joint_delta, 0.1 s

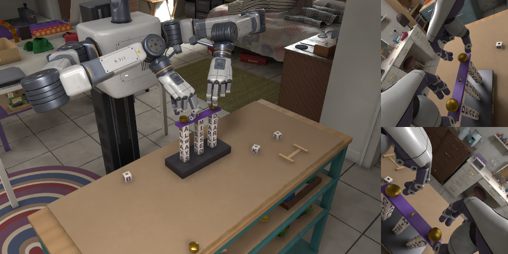R joints 99 38 -82 124 68 -87 74, 481 -70 1029, 0 0 -100, 98 20 0, 37, tips 15 20 125, 24 73 125, 6 73 125, -10 40 65, -22 39 59. L joints 102 46 -87 117 90 -62 23, 480 65 1032, -1 -1 -100, -61 79 0, 37, tips 15 -21 125, 24 -73 125, 6 -73 125, -10 -40 66, -22 -39 59. Torso joints 633. Base. Camera 1189 -668 1564, -63 56 -53, 67 74 -1

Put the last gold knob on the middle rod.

R484537502471499539423499t500500500i500500500m501500500r500500500l500500500 L488542516491526514516499t500500500i500500500m500500500r500500500l500500500 B500500500
